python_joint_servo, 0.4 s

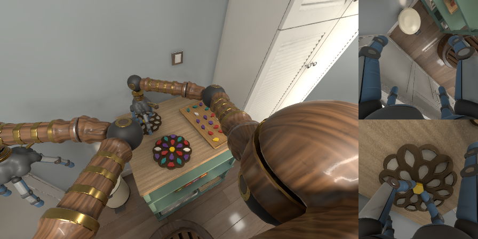R joints 35 74 -87 81 74 -91 -38, 781 -190 29, -1 0 -100, 11 99 0, 26, tips 0 -22 179, 142 0 161, 0 23 179, -142 0 161. L joints -45 79 87 116 -81 -97 20, 604 328 120, 0 0 -100, 0 -100 0, 195, tips 0 110 179, 110 0 179, 0 -110 179, -110 0 179. Torso joints 344. Base. Head -32 46. Camera 107 -45 709, 59 -37 -72, -53 -85 0
right.servo_j([0.611, 1.296, -1.512, 1.410, 1.292, -1.582, -0.668])
right.gripper.move(0.026)
right.move_thumb(0.000, -0.022, 0.179)
right.move_index(0.142, 0.000, 0.161)
right.move_middle(0.000, 0.023, 0.179)
right.move_ring(-0.142, 0.000, 0.161)
left.servo_j([-0.790, 1.383, 1.523, 2.025, -1.419, -1.693, 0.350])
left.gripper.move(0.195)
left.move_thumb(0.000, 0.110, 0.179)
left.move_index(0.110, 0.000, 0.179)
left.move_middle(0.000, -0.110, 0.179)
left.move_ring(-0.110, 0.000, 0.179)
torso.move(0.344)
base.move(0.000, 0.000, 0.000)
head.move(-0.557, 0.802)

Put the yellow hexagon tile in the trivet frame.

right.servo_j([0.611, 1.295, -1.512, 1.410, 1.292, -1.581, -0.668])
right.gripper.move(0.028)
right.move_thumb(0.000, -0.024, 0.179)
right.move_middle(0.000, 0.024, 0.179)
